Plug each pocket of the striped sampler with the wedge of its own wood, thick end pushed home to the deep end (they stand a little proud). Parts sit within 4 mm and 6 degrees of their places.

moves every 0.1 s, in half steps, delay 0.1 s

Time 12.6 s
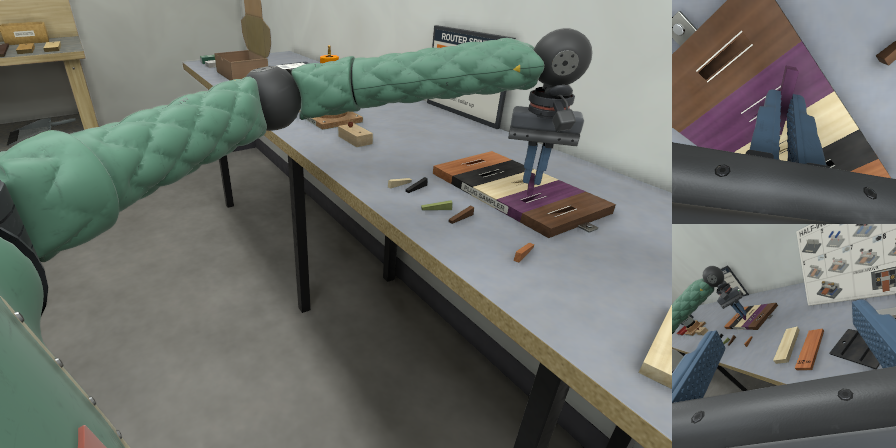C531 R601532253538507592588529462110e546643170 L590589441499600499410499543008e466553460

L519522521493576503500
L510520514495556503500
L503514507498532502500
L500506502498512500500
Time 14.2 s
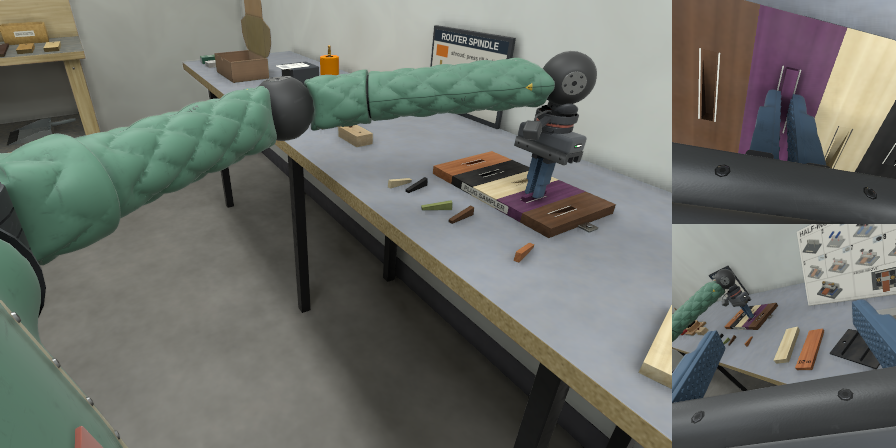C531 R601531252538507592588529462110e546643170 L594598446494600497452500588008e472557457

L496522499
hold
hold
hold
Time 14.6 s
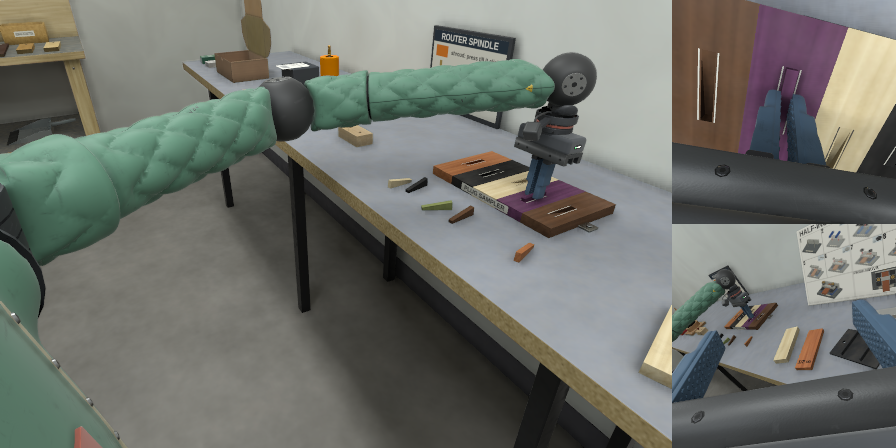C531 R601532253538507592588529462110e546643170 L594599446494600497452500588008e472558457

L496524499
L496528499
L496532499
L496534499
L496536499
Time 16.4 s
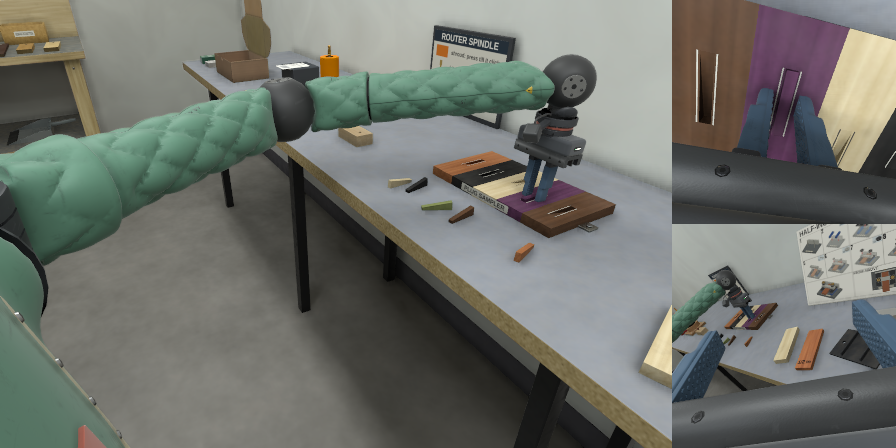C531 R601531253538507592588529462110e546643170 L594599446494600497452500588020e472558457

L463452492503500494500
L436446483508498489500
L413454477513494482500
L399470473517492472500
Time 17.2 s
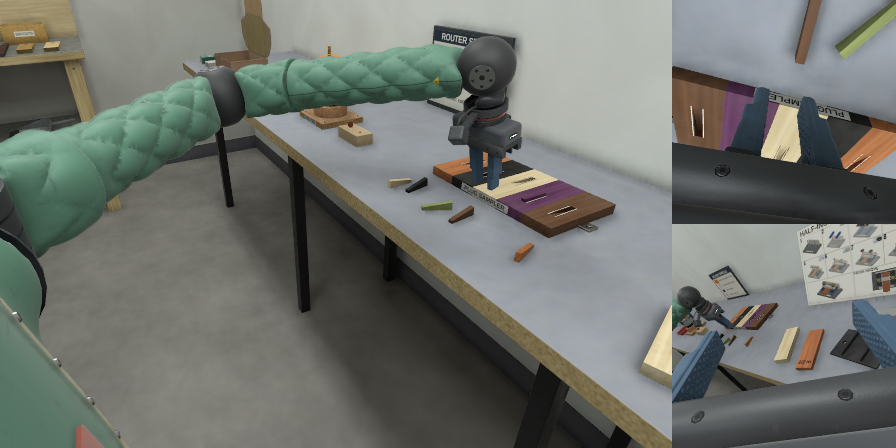C531 R601531253538507592588528462110e546643170 L564589437522596516445499583026e439555471

L461532489506496487500
L482522497503498494500
L494510497
hold
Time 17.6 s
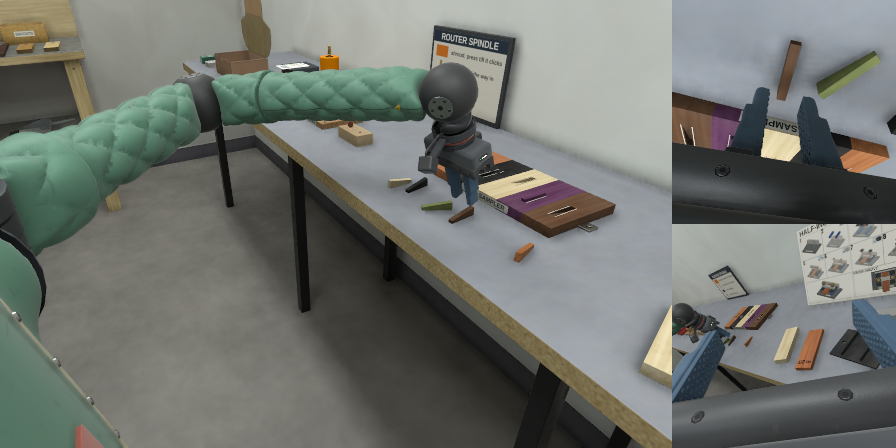C531 R601531253538507592588529462110e546643170 L558595435530593521443500582026e427559474

hold
hold
L498506502
L500516502498500500500
L500526502
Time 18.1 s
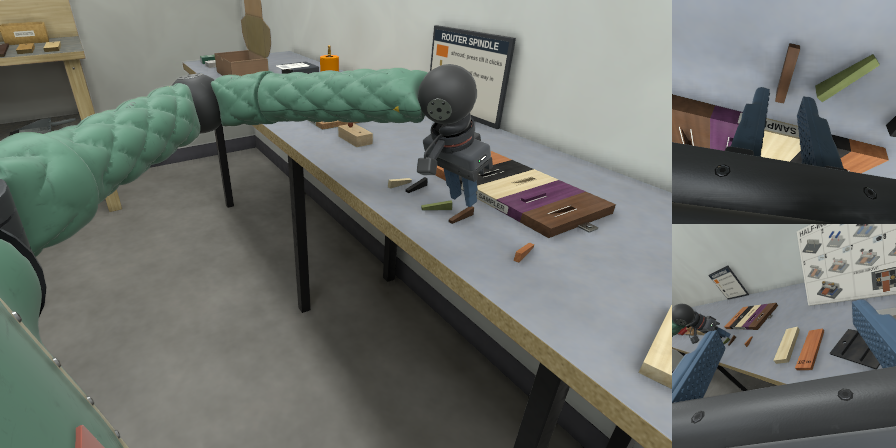C531 R601531253538507592588529462110e546643170 L557595435529593521443500582026e427560474

L498526502
L496522499
L496516499
L498508500
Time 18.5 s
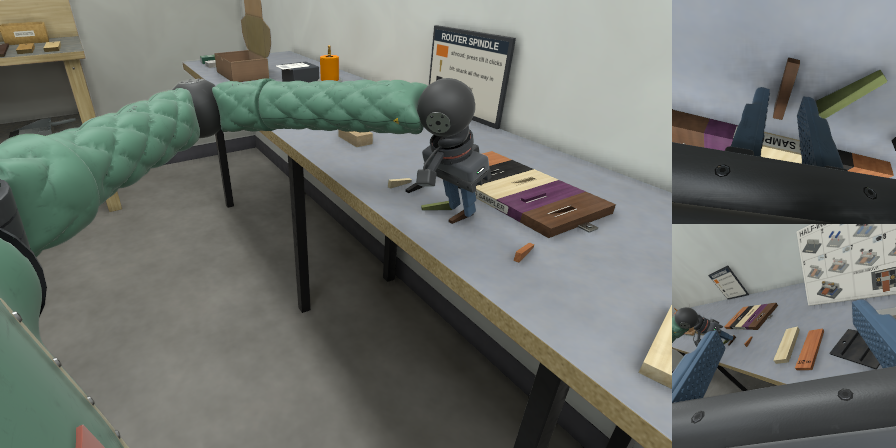C531 R601531253538507592588529462110e546643170 L558601435529593520443500582026e426562474

L498504502
hold
L498498502500500500474
hold
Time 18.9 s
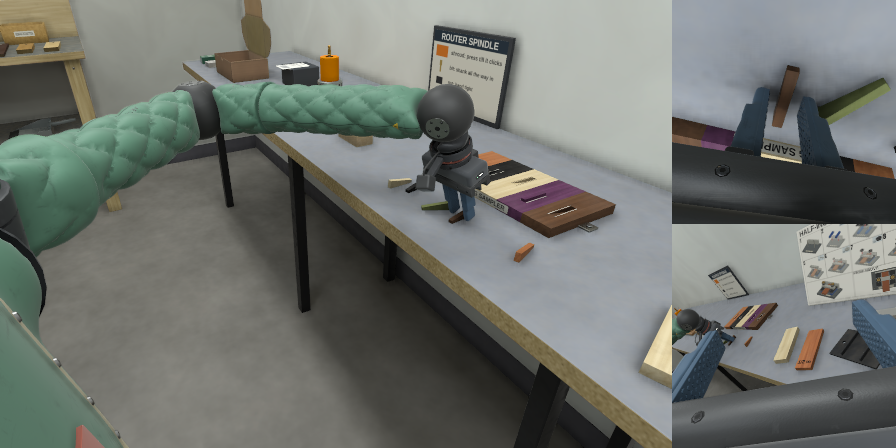C531 R601531253538507592588529462110e546643170 L558602435529593520443500582026e426563474

hold
hold
hold
hold
L500484500
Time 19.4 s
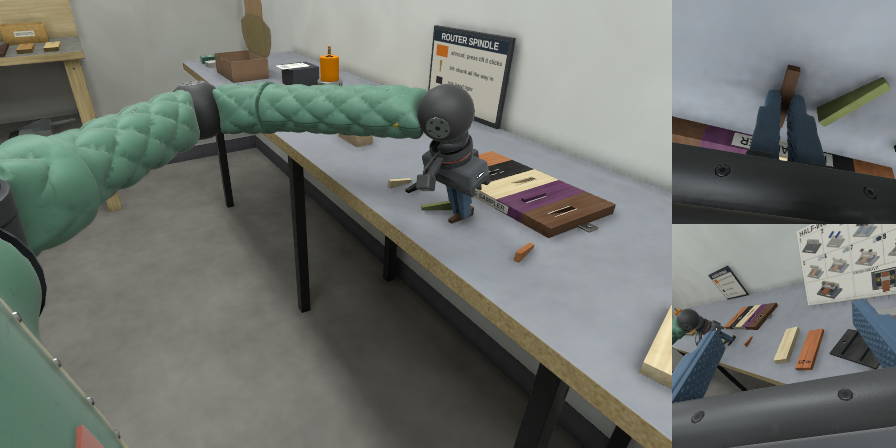C531 R601531253538507592588529462110e546643170 L558602435529593520443500582008e426563474

L506468499
L529450499
L553440497498502502500
L580444493497504508500
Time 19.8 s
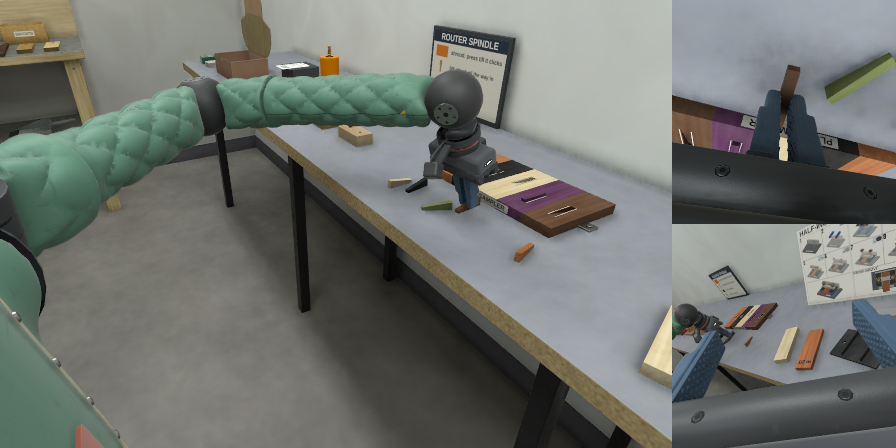C531 R601531253538507592588529462110e546643170 L562595435529594520443500582008e429561474

L596456494496506510500e609472466
L605474493494508511500
L605482493492508509500
L600498495492508509500
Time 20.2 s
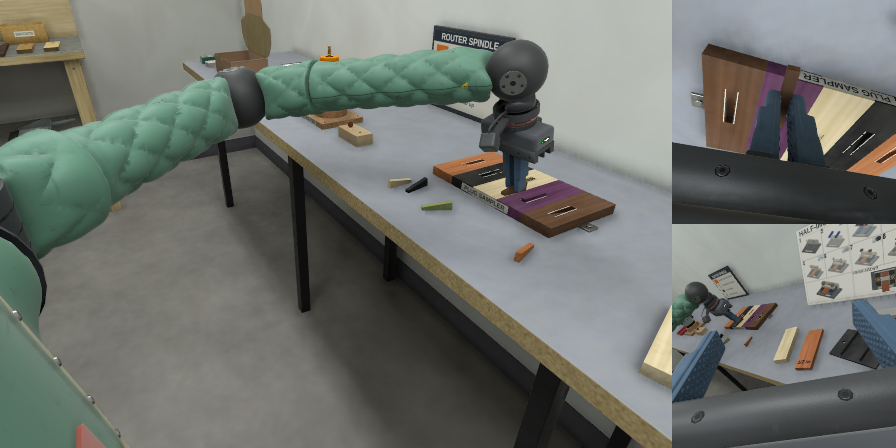C531 R602532253538507592588529462110e546643170 L582588434522596515447499585008e449555468

L596510496494508509500
L578524495495506507500
L555530497497504506500
L526526500
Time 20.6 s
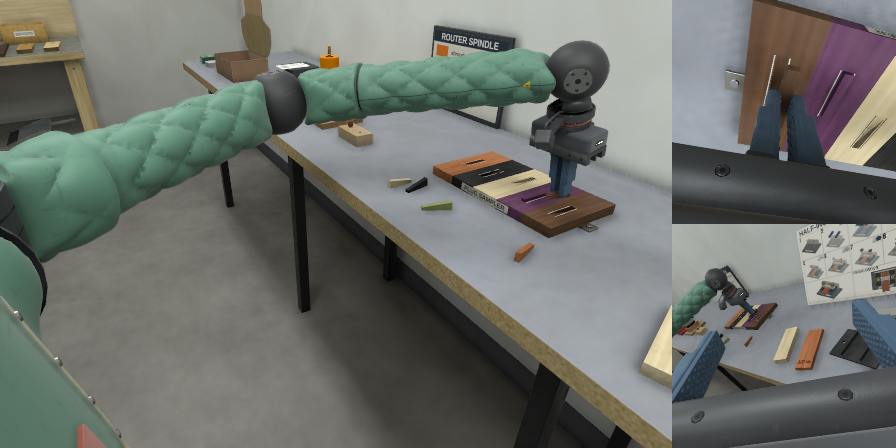C531 R602532253538507592588529462110e546643170 L601591433516598509451500587008e469555459

L508516501
L500508500
L498500500498500500500
hold
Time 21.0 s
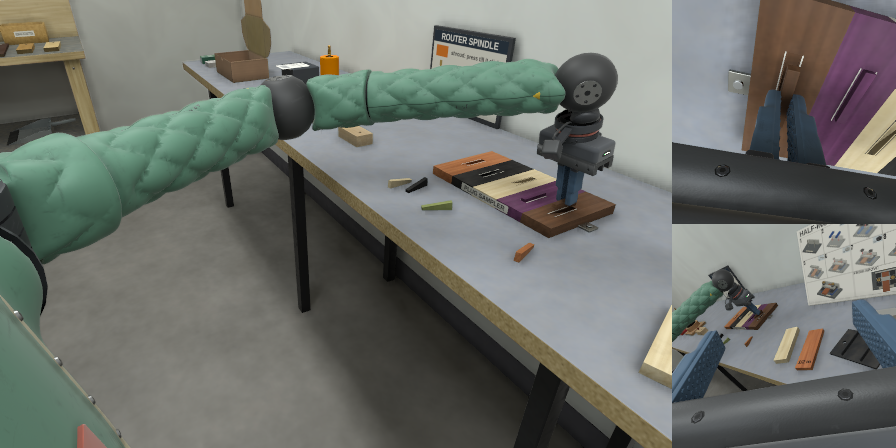C531 R601531253538507592588528462110e546643170 L603595433516598509451500587008e472557457

hold
L498502502
L498506502502502500500
L498508502
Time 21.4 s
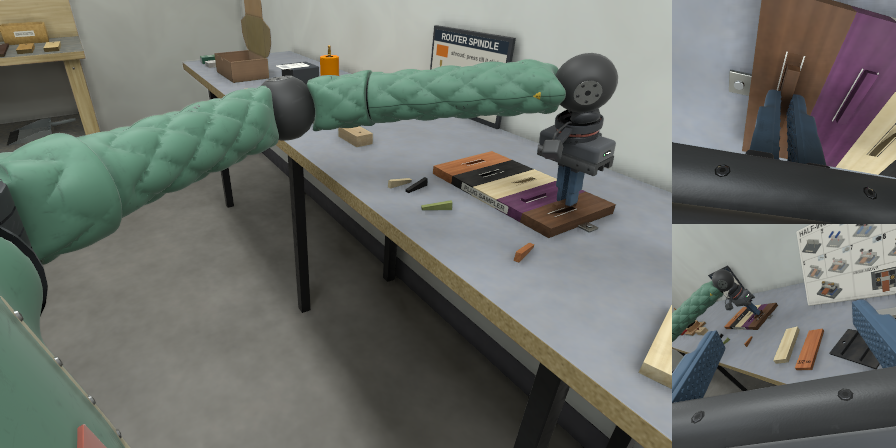C531 R601531253538507592588529462110e546643170 L604595433516598508452500587008e472557456

L498508500500500500500
L498516500
L500526502
L500532502
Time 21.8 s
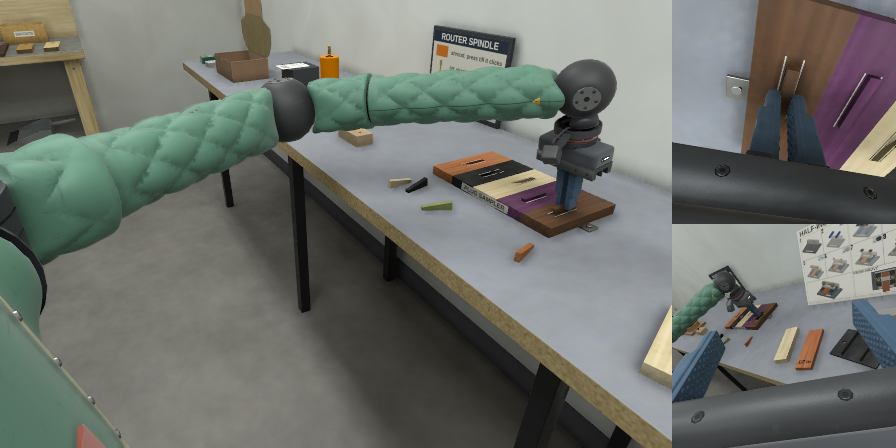C531 R601531253538507592588529462110e546643170 L604597433516598509452500588008e472558456

L500532502
L500532502
L500534502
hold
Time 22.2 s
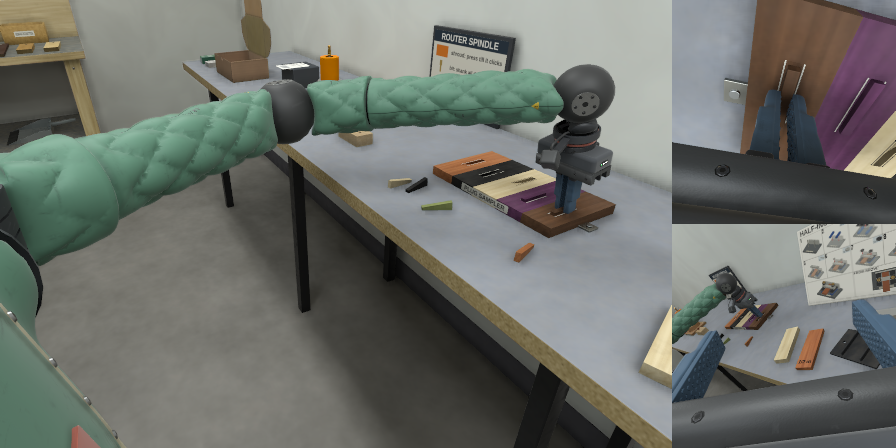C531 R601531252538507592588529462110e546643171 L604599433516598509452500588008e473559456

hold
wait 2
L498518502
L498504502500500500512
L498500502
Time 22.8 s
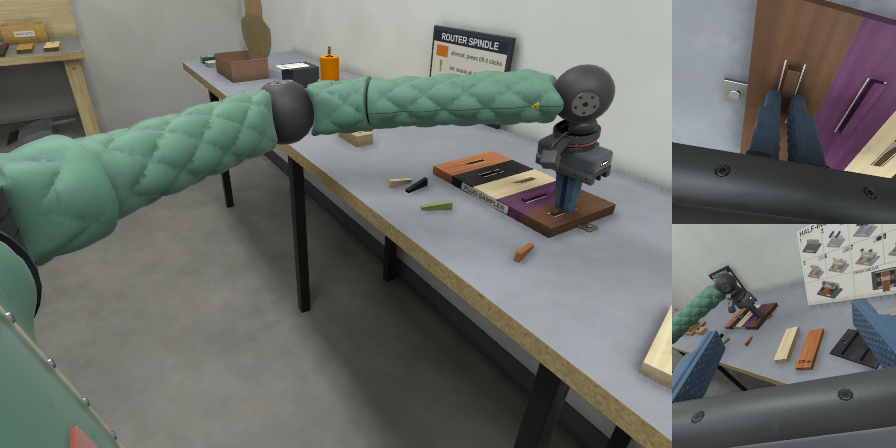C531 R601532253538507592588529462110e546643170 L604599433516598509452500588008e473559456

hold
hold
L496498499500500500500
hold
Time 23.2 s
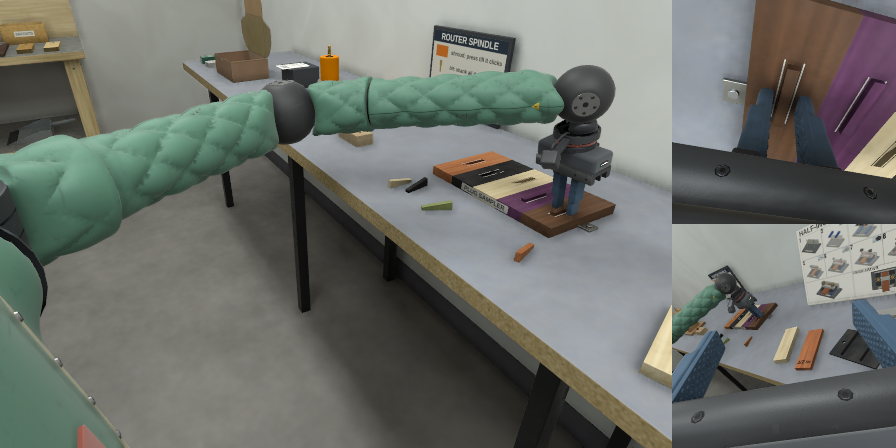C531 R602532253538507592588529462110e546643170 L604599433516598509452500588020e472559456

hold
L494484497500500500506
L490470490
L472452473498496502500
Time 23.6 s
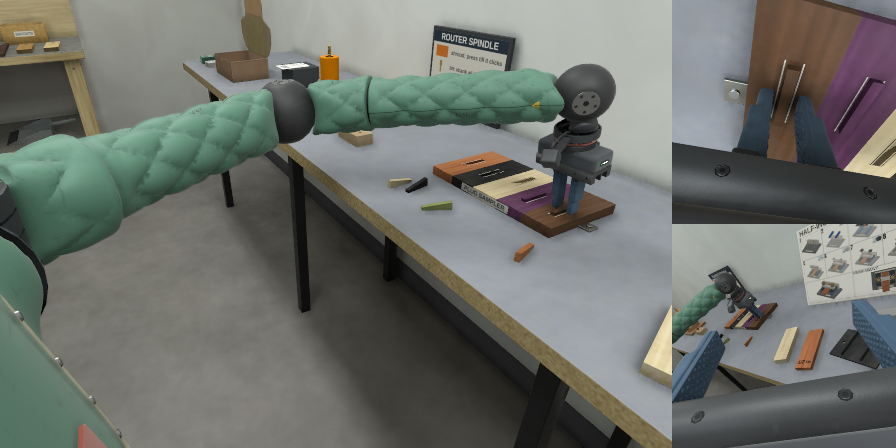C531 R601531253538507592588529462110e546643170 L603598433515598509452500588025e472558456

L451446455493492505500
L433454438490484510500
L423472428485476516500
L420490422483470519500
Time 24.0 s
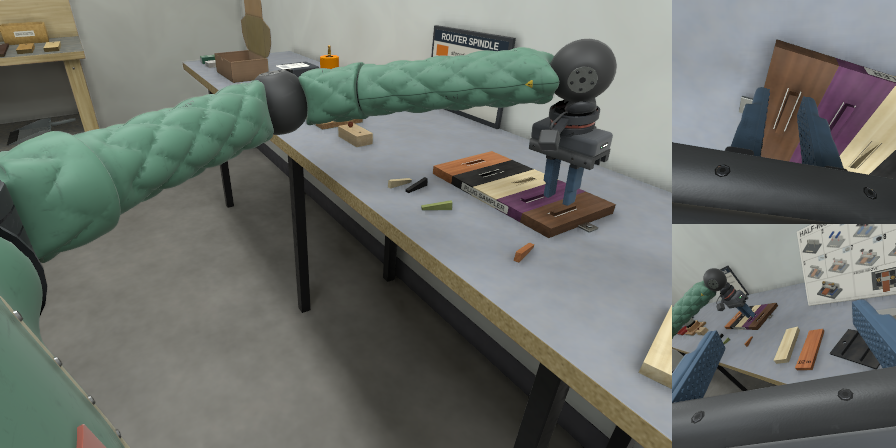C531 R601531253538507592588529462110e546643170 L593589422510599505445501583026e469555458

L424506424484468522500
L434524434486472520500
L450532451489480514500
L468530472492488509500
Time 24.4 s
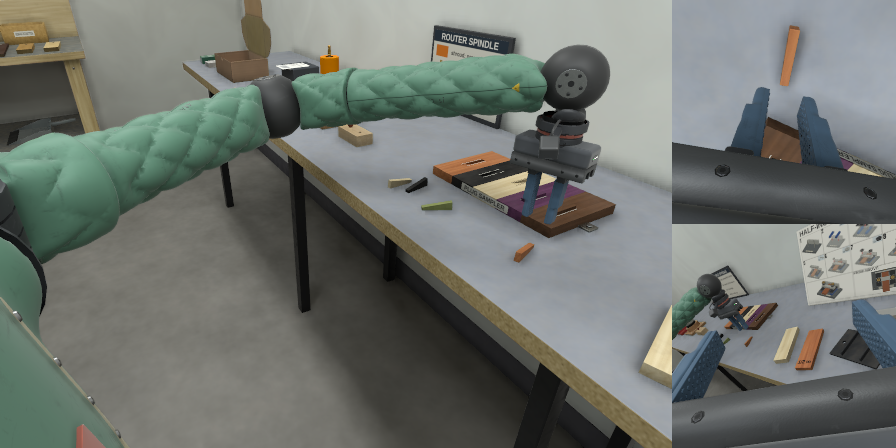C531 R601531253538507592588529462110e546643170 L579591408497600496429501570026e467557460

L484522489497494506500
hold
hold
L498498500
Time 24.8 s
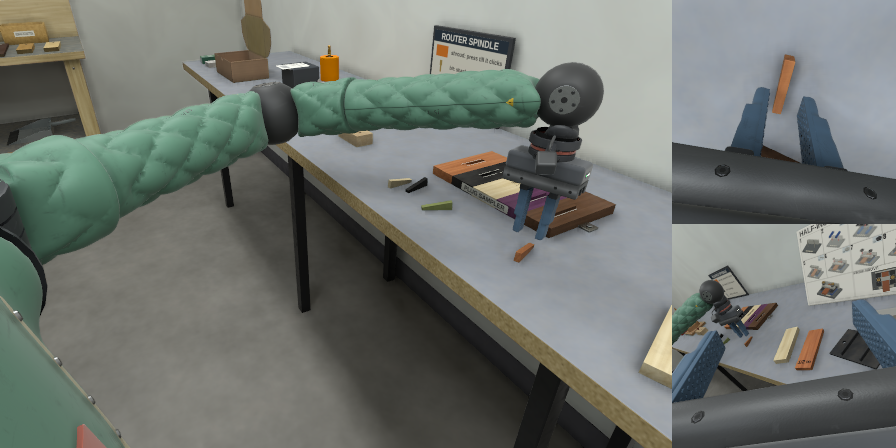C531 R601531253538507592588529462110e546643170 L576595405494600494426500567026e466560460

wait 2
L498506500
L498516500
L498526500
L498528502
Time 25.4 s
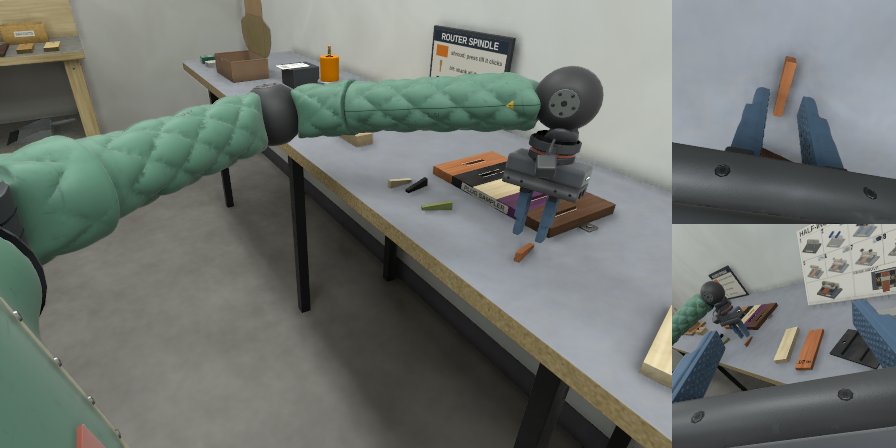C531 R601531253538507592588529462110e546643170 L577597405494600494426500567026e466561460

L498522502
L498516500
L498508500
hold
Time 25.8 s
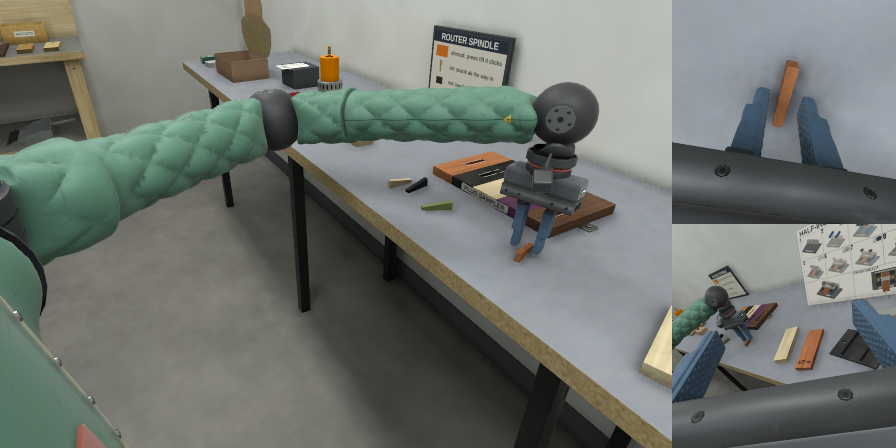C531 R601531253538507592588529462110e546643170 L577602405494600494426500567026e466564460

hold
L496496499498498500474
hold
L498498502
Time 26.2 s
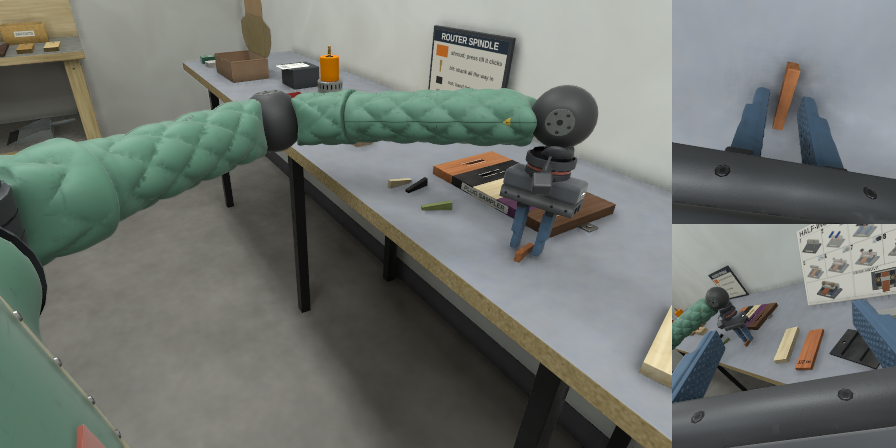C531 R601531253538507592588529462110e546643170 L577603405494600493426500567017e466564460

hold
hold
hold
L497486504
L498474510
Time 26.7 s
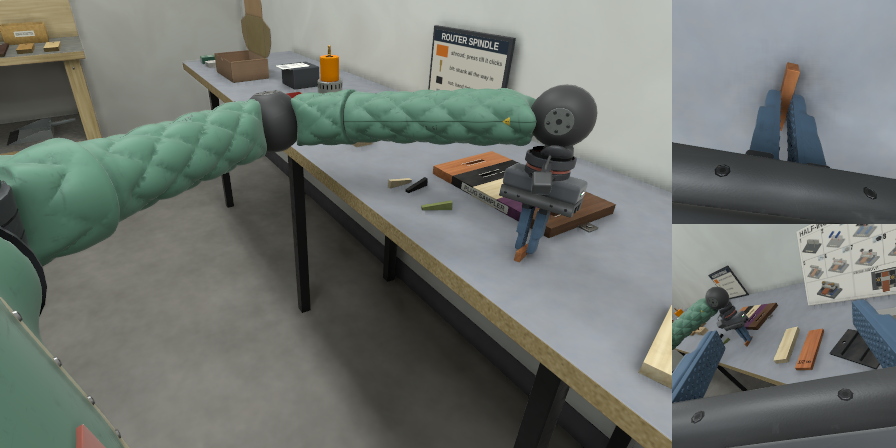C531 R601531253538507592588529462110e546643170 L577603405494600493426500567008e465564460

L497458532502488500500
L497452556502472500500
L496454581504448503500
L496464593505424505500e486476510
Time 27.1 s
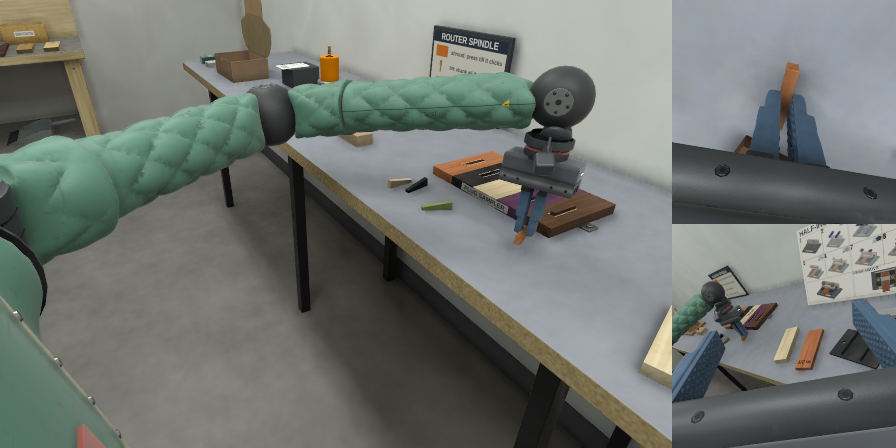C531 R601532253538507592588529462110e546643170 L577596411494600493420499560008e463561461

L497470599507408507500e485478508
L497476599509400508500e487484506
L498482597509400508500e489488504
L497484601509398506500e489488504
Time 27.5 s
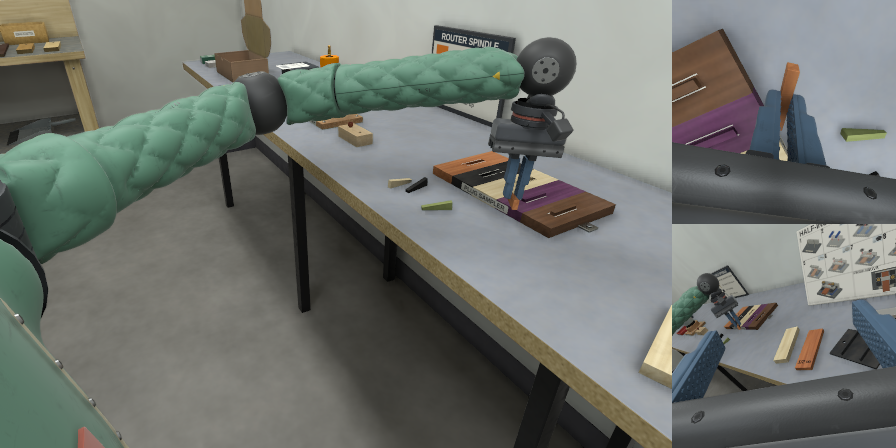C531 R601532253538507592588529462110e546643170 L577590431493600493400494503008e459556464

L497488601509398506500e498488502
L497492599509400506500
L497494599509400506500
L497500601509398506500
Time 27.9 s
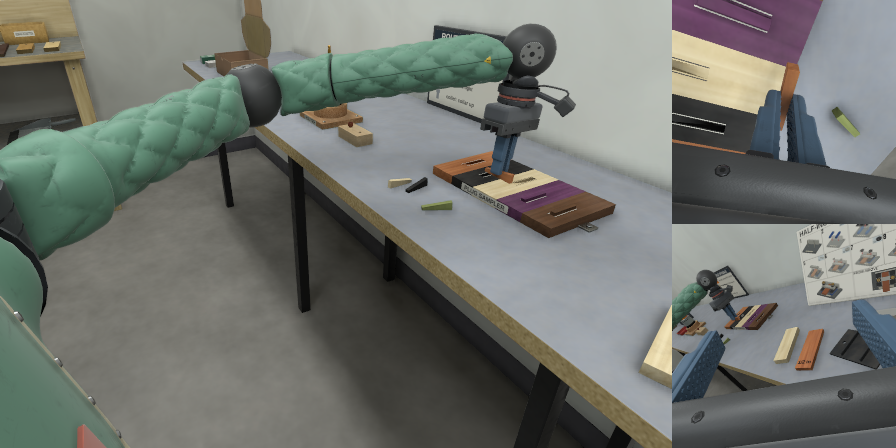C531 R601531253538507592588529462110e546643170 L576588452493600494425491435008e456553465

L497500599509400506500
L497504599509398506500
L498510595509402506500
L497514591510408504500
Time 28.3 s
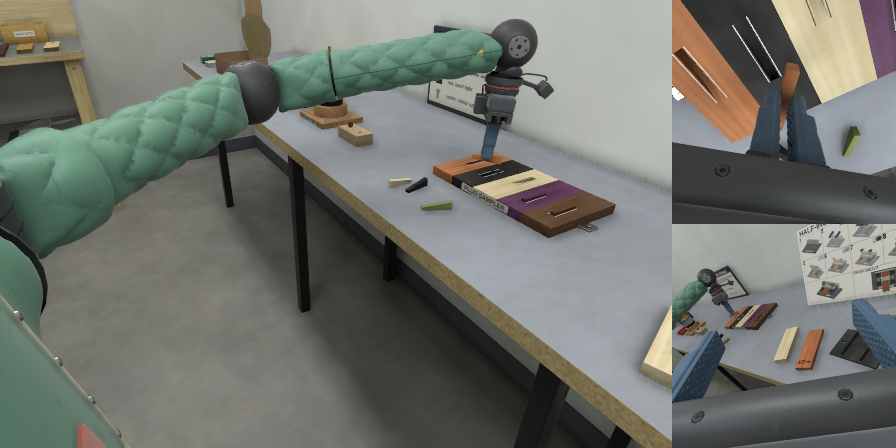C531 R601531253538507592588529462110e546643170 L576588473492600495488494401008e455552465

L497520577508422503500
L497524554506444503500
L499520528504468501500
L498512512502486500500
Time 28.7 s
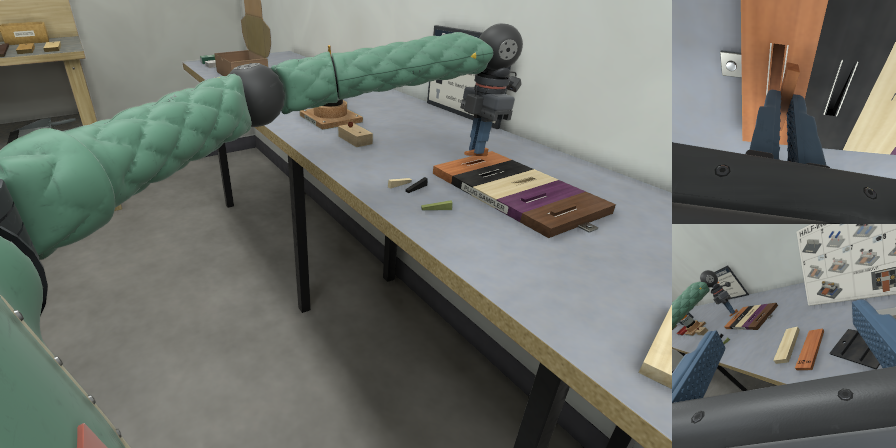C531 R601531253538507592588529462110e546643170 L576593489492600495543499410008e457553464

hold
hold
hold
L498502500502500498500
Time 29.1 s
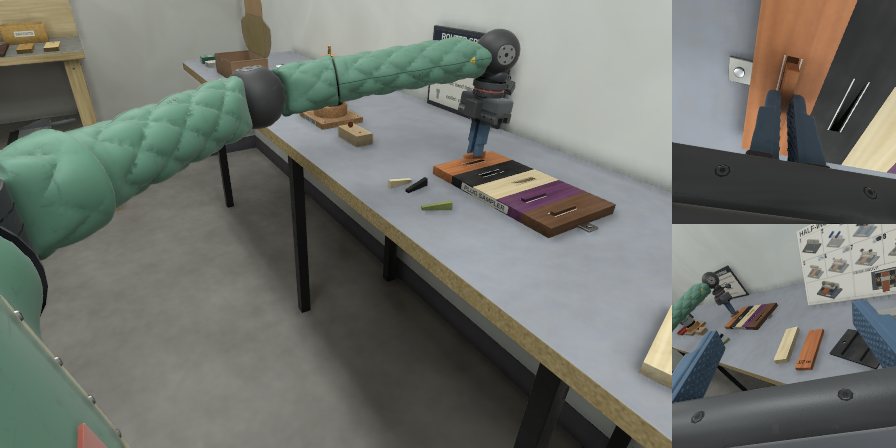C531 R601531253538507592588529462110e546643170 L576595490492600495548500413008e458554464

L498506500
L498508500
L498510500
L498518500
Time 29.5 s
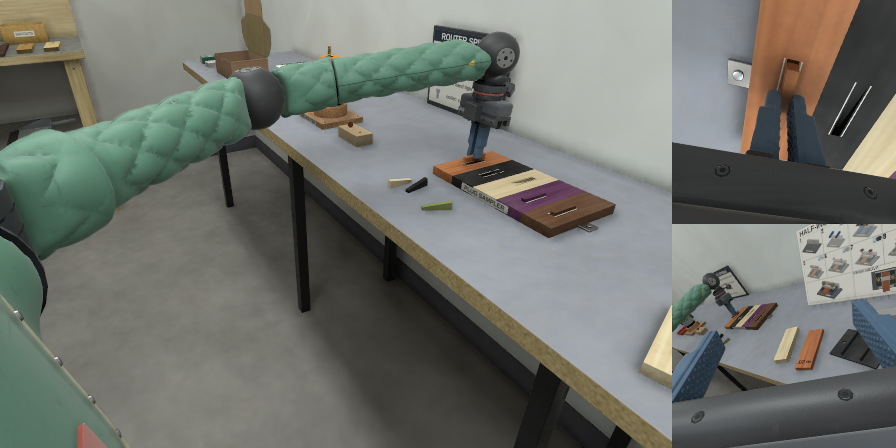C531 R601531253538507592588529462110e546643170 L576596490493600496549500413008e457554465

L498526502
L500536502
L500540502
L500542502
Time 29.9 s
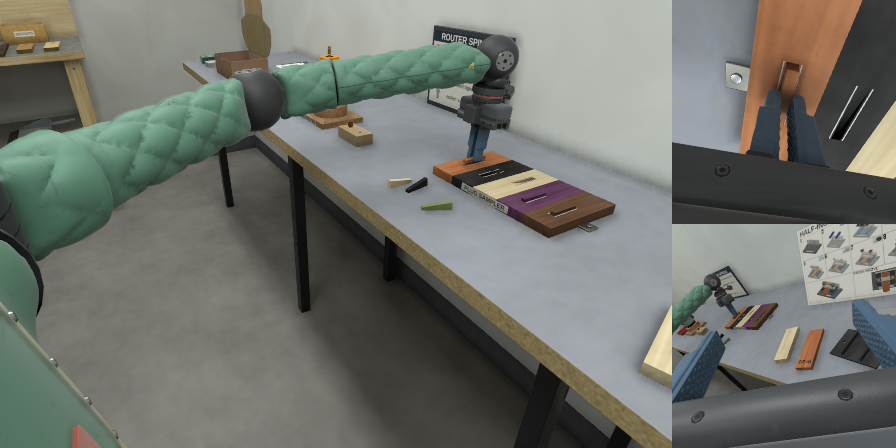C531 R601531252538507592588529462110e545643170 L577598490493600496549500413008e457555464

L498540502
L498538502
hold
hold
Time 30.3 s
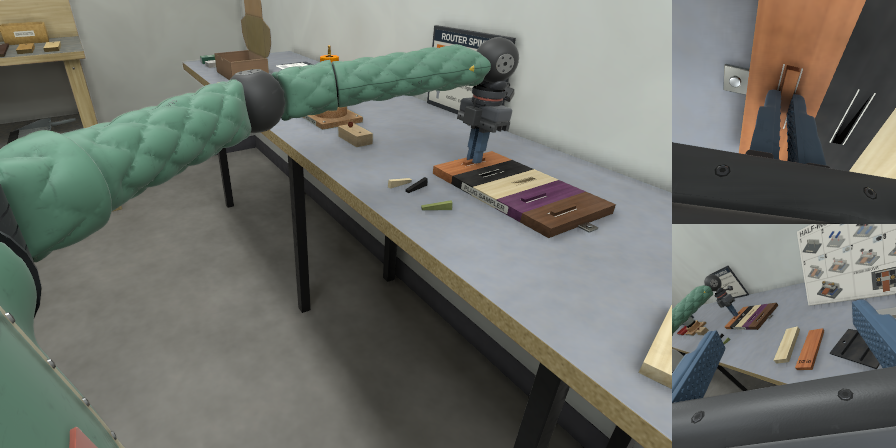C531 R601532252538507592588529462110e546643171 L577599490493600496549500413008e458556464

L498518502
L496502499500502500511
L496500499
L496498499500500498500
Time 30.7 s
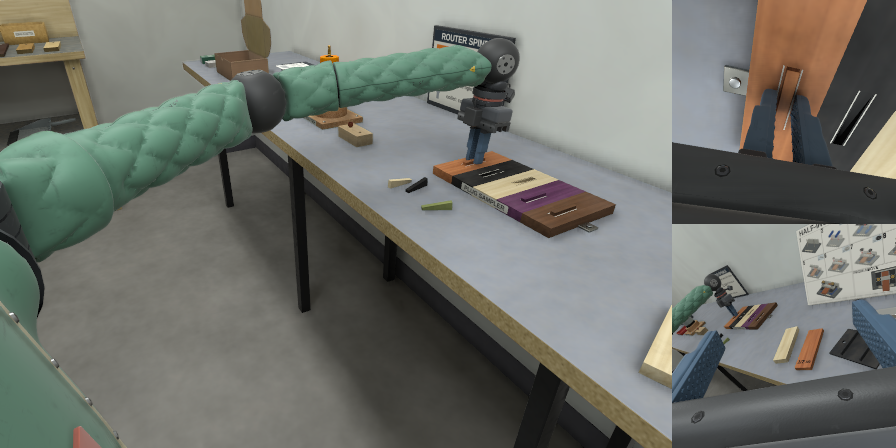C531 R602532253538507592588529462110e546643170 L577599490492600496548500412019e458556464

hold
L496494499
L496486497
L494478497
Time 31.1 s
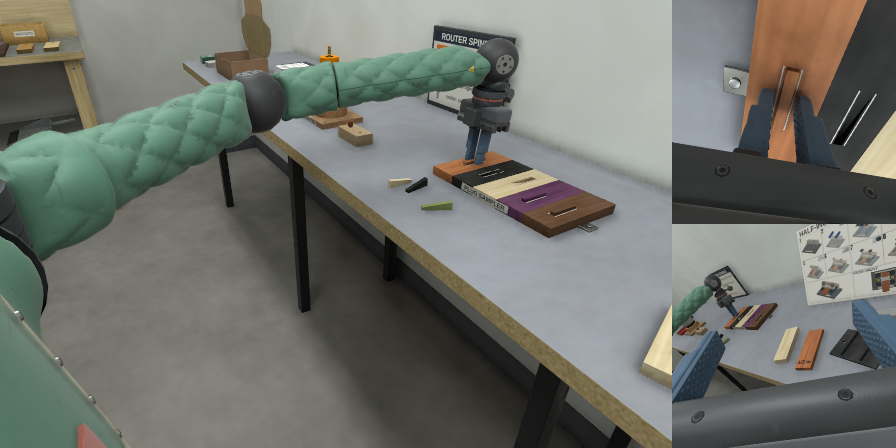C531 R601531253538507592588529462110e546643170 L577599490493600496548500412019e457556465

L489480496
L485486493
hold
L494496499
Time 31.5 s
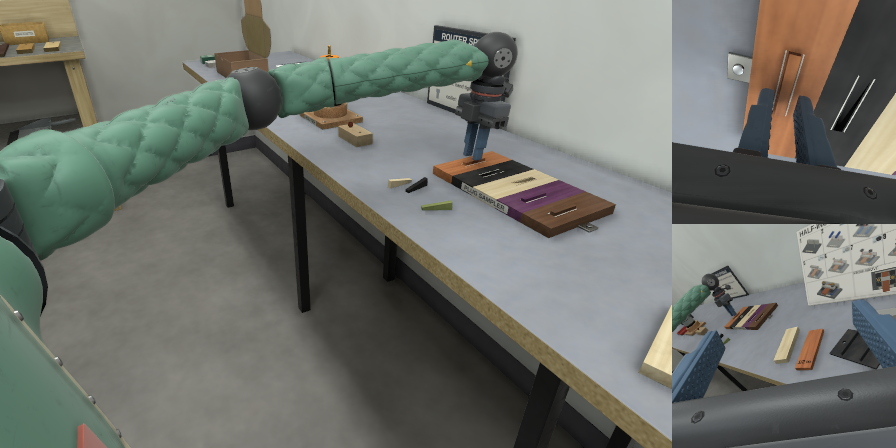C531 R601531253538507592588529462110e546643170 L575596489493600496548500412019e455555465

hold
L496498499500500500481
hold
hold
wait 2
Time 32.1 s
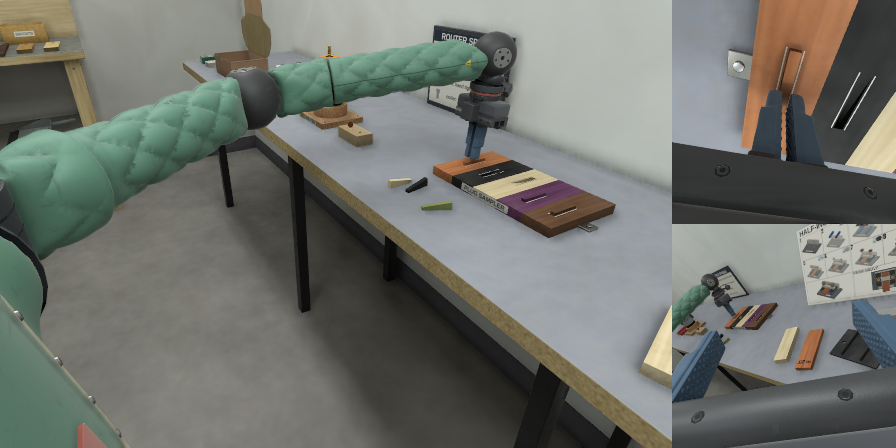C531 R601531253538507592588529462110e546643170 L575596489493600496548500412000e455555466

hold
L498502502
L498508502
L498516500
L498522500
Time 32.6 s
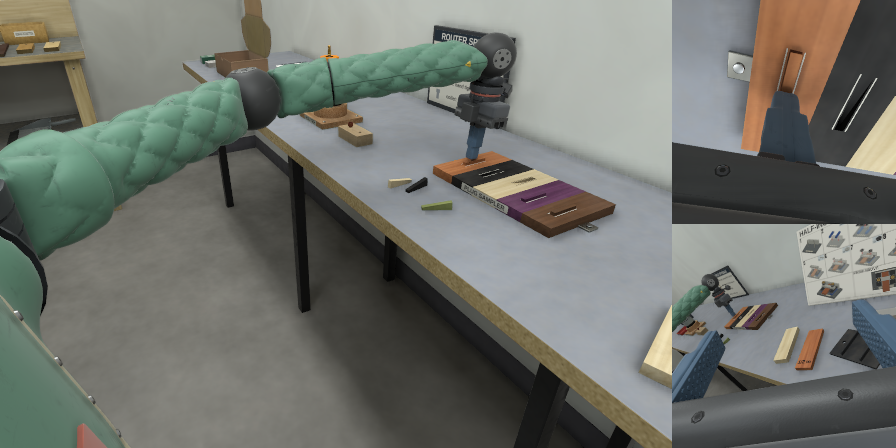C531 R601531253538507592588529462110e546643170 L575597489493600496548500412000e455555466

L498526500
L498534502
L498540502
L498544502
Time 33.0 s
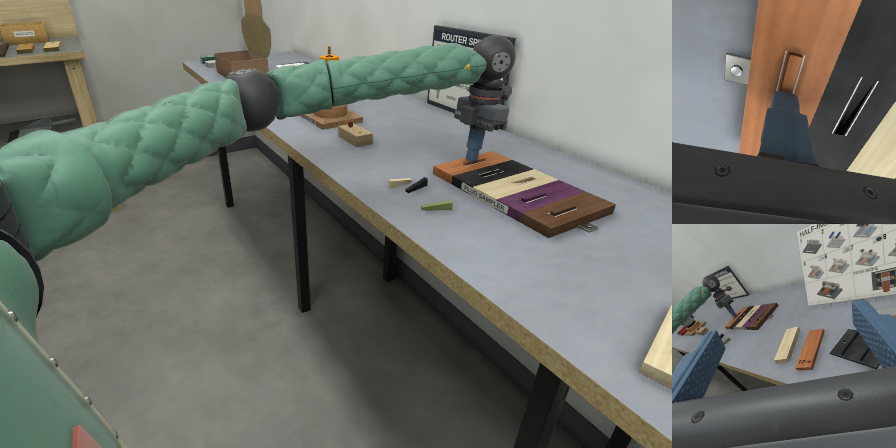C531 R601531252538507592588529462110e546643171 L575598489494600497548500412000e455556466

L498546502
hold
hold
hold
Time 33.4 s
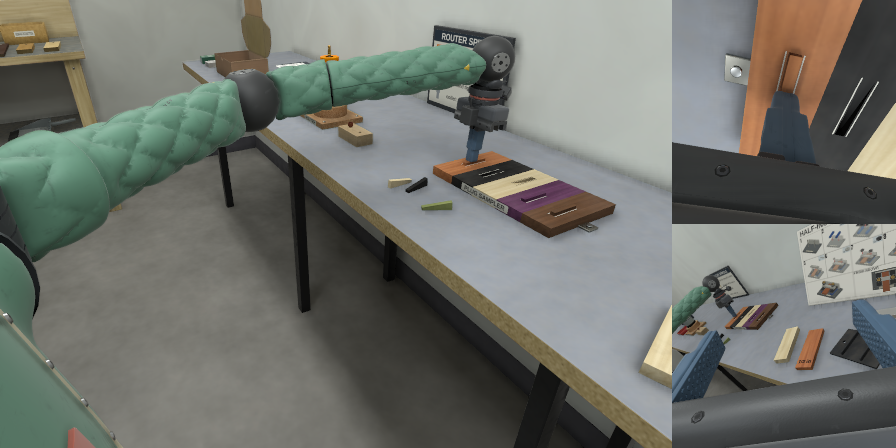C531 R601531252538507592588529462110e546643171 L575598489494600497548500412000e455556465

L498530502
L498516502
L498504502
L496494499500500500526
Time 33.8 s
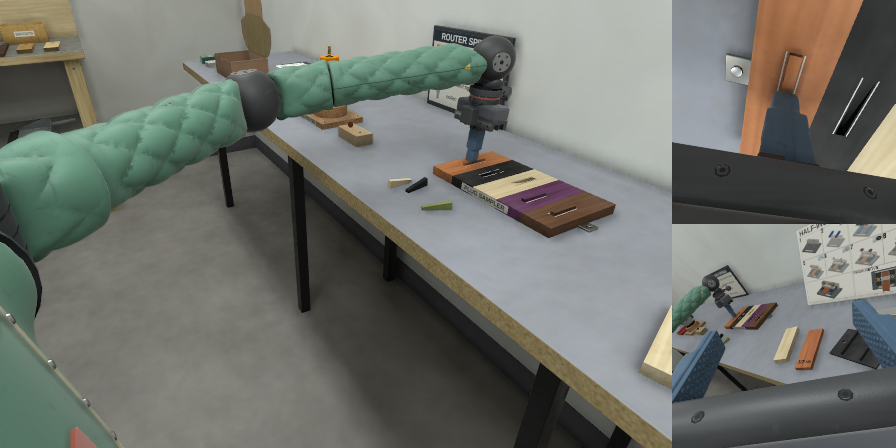C531 R602532253538507592588529462110e546643170 L575598489493600496548500412000e456556465

L492482499500500500500
L483466493
L453448480
L422446469500498498500e431482527
